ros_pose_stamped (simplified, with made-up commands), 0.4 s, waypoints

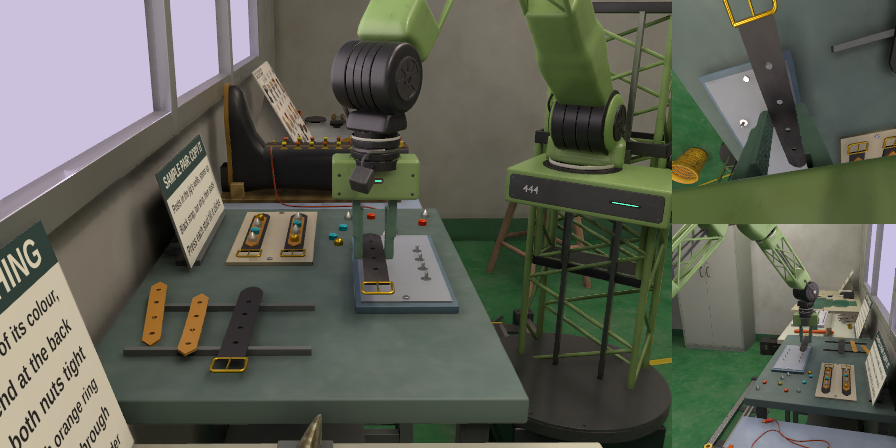R 903 17 855, 1 0 -100, 63 -78 1, 30. Base. Camera 1618 528 1181, -74 -60 -30, -63 78 0
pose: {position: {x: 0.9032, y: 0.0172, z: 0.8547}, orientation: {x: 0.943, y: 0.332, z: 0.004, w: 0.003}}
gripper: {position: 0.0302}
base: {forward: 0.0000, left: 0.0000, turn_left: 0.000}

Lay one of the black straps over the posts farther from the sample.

pose: {position: {x: 0.8158, y: 0.0251, z: 0.8535}, orientation: {x: 0.945, y: 0.328, z: 0.000, w: 0.002}}
gripper: {position: 0.0264}
base: {forward: -0.0002, left: -0.0001, turn_left: 0.001}
